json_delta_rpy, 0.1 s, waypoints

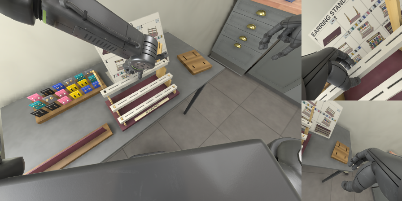R 359 -401 1093, 0 1 -100, 100 0 0, 36, tips 13 15 104, 20 63 105, 5 63 105, -9 34 56, -18 32 50. L 472 0 933, 1 -1 -100, -89 -45 0, 21, tips 13 -22 104, 20 -56 105, 4 -56 105, -8 -34 49, -17 -32 45. Base. Camera 119 -12 1298, 51 -7 -86, -14 -99 0

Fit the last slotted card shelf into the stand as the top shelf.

{"right": {"position": {"x": 0.2, "y": 0.6, "z": 0.8}, "rotation": {"roll": 0.1, "pitch": 0.2, "yaw": 0.1}, "thumb": {"thumb_x": 0.2, "thumb_y": -0.6, "thumb_z": 0.0}, "index": {"index_x": -0.1, "index_y": 0.6, "index_z": 0.0}, "middle": {"middle_x": -0.1, "middle_y": -0.3, "middle_z": -0.1}, "ring": {"ring_x": 0.4, "ring_y": -0.3, "ring_z": -0.3}, "little": {"little_x": 0.5, "little_y": 0.0, "little_z": -0.8}}, "left": {"position": {"x": -1.0, "y": 0.5, "z": -8.2}, "grip": 0.09, "thumb": {"thumb_x": 3.5, "thumb_y": -29.9, "thumb_z": -12.7}, "index": {"index_x": -2.1, "index_y": 16.2, "index_z": -5.4}, "middle": {"middle_x": 0.1, "middle_y": 15.1, "middle_z": -6.3}, "ring": {"ring_x": -0.1, "ring_y": -0.2, "ring_z": -0.4}, "little": {"little_x": 0.5, "little_y": -0.1, "little_z": 0.3}}, "base": {"forward": 0.3, "left": -0.4, "turn_left": 0.0}}
